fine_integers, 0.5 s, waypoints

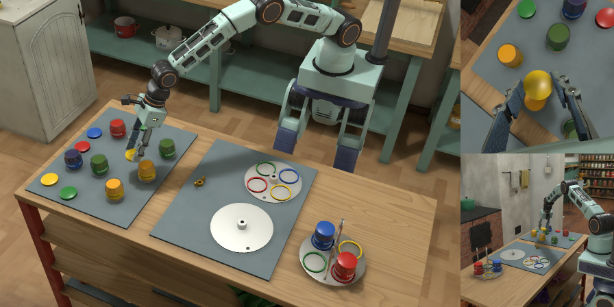R 632 -464 924, 32 -27 -91, -64 -77 0, 53. Base. Camera 1589 257 1999, -68 -28 -68, -41 91 3
63236,-46423,92351,27502,-10026,6106,5271,0,0,0

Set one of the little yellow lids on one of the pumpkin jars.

62819,-45080,92328,27549,-10041,6073,3997,2,77,0
